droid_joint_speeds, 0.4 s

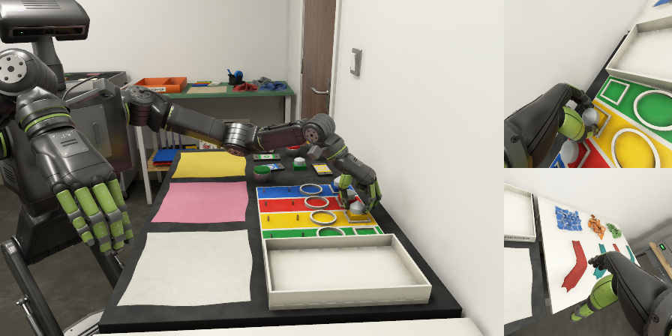R joints 95 41 -66 102 -113 97 -125, 527 -172 230, 0 0 -100, 100 0 0, 96, tips 15 -12 123, 21 106 124, 4 106 125, -13 107 122, -28 104 102. L joints 60 40 -32 64 37 -71 19, 665 419 47, 6 2 -100, -97 -24 -6, 31, tips 14 -21 124, 24 -66 125, 6 -67 125, -10 -42 56, -22 -42 51. Torso joints 346. Base. Camera 978 -369 494, -60 70 -38, 77 64 -2

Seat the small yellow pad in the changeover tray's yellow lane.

[0.00, 0.00, 0.00, 0.00, 0.00, 0.00, 0.00, 0.00, 0.000, 0.000, 0.000, 0.000, 0.000, 0.000, 0.000, 0.000, 0.000, 0.000, 0.000, 0.000, 0.000, 0.000, 0.000, -0.02, -0.01, 0.00, -0.02, -0.01, 0.03, 0.00, 0.83, 0.000, 0.000, 0.000, 0.000, 0.000, 0.000, 0.000, 0.000, 0.000, 0.000, 0.000, 0.000, 0.000, 0.000, 0.000, 0.000, 0.000, 0.000, 0.000]
